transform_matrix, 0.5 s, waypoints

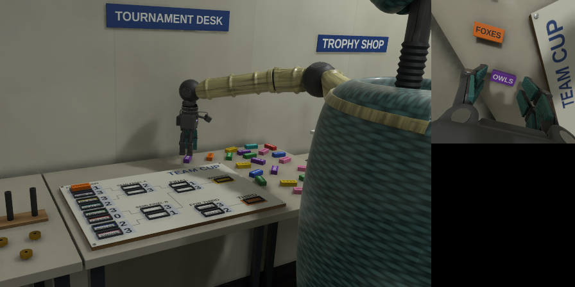R 959 -239 40, 0 0 -100, -64 77 0, 70. Base. Camera -266 729 545, 71 -64 -29, -66 -75 5
matrix: -0.770 -0.638 0.003 0.959 -0.638 0.770 -0.002 -0.239 -0.001 -0.004 -1.000 0.040; gripper: 0.070
base: 0.000 0.000 0.000

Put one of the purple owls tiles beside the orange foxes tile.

matrix: -0.771 -0.637 0.004 0.959 -0.637 0.771 -0.003 -0.239 -0.001 -0.005 -1.000 0.012
